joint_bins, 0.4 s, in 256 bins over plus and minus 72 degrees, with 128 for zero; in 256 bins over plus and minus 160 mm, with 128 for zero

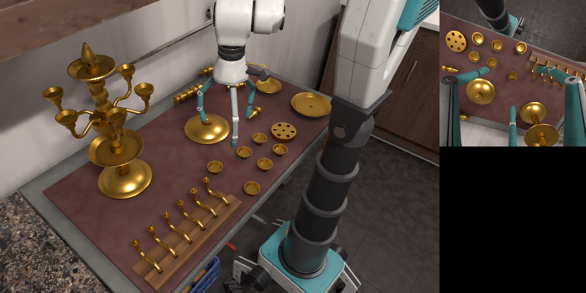R joints 121 -16 -110 124 103 -52 46, 237 214 222, 1 0 -100, 11 99 0, 124, tips 0 -68 200, 60 34 200, -60 34 200. Torso joints 533. Base. Camera -207 698 791, 50 -51 -70, -71 -70 1

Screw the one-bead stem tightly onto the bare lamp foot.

126 147 105 139 111 138 130 132 128 139 128 118 122 128 138 122 128 128 128 128 128
